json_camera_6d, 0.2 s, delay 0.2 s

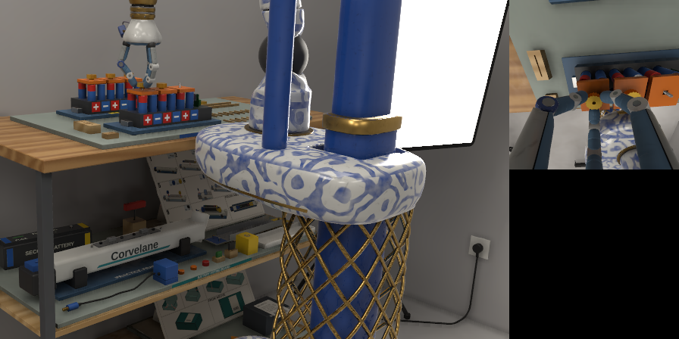R -274 -216 1598, -5 97 25, 97 -1 23, 22, tips 0 -20 146, 16 10 146, -16 10 146. Base. Camera 1186, 5 -97 -24
{"arm": {"position": [-0.274, -0.216, 1.598], "rotation": [-0.220, -0.250, 0.943, 0.974, -0.010, 0.225], "gripper": 0.022, "thumb": [0.000, -0.020, 0.146], "index": [0.016, 0.010, 0.146], "middle": [-0.016, 0.010, 0.146]}, "base": [0.000, 0.000, 0.000]}

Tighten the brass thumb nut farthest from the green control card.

{"arm": {"position": [-0.274, -0.216, 1.598], "rotation": [-0.912, -0.147, 0.382, 0.406, -0.209, 0.890], "gripper": 0.028, "thumb": [0.000, -0.022, 0.146], "index": [0.019, 0.011, 0.147], "middle": [-0.019, 0.011, 0.147]}, "base": [0.000, 0.000, 0.000]}
